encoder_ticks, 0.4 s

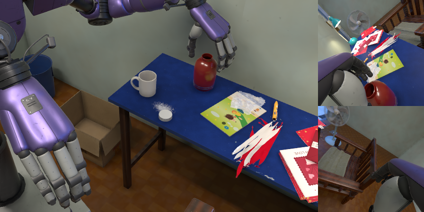R joints 101 14 -84 112 61 -99 94, 662 46 364, 0 0 -100, 100 0 0, 168, tips 26 -19 216, 37 182 218, 7 183 219, -22 184 213, -49 181 180. L joints -26 39 62 113 63 -84 -14, 393 903 152, 0 0 -100, -99 -17 0, 126, tips 26 -5 218, 37 -157 219, 7 -158 219, -22 -159 213, -48 -160 189. Torso joints 412. Camera 1274 -189 1132, -54 50 -67, 66 75 3
3192,2208,1090,3325,2743,923,3122,168,26,-19,216,37,182,218,7,183,219,-22,184,213,-49,181,180,1757,2495,2759,3335,2768,1091,1887,126,26,-5,218,37,-157,219,7,-158,219,-22,-159,213,-48,-160,189,412

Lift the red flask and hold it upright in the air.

3192,2208,1090,3324,2743,923,3121,168,26,-18,216,37,182,218,7,183,219,-22,184,213,-49,181,180,1755,2472,2737,3327,2751,1124,1869,108,27,-21,218,37,-148,219,7,-151,219,-22,-154,213,-48,-157,190,412
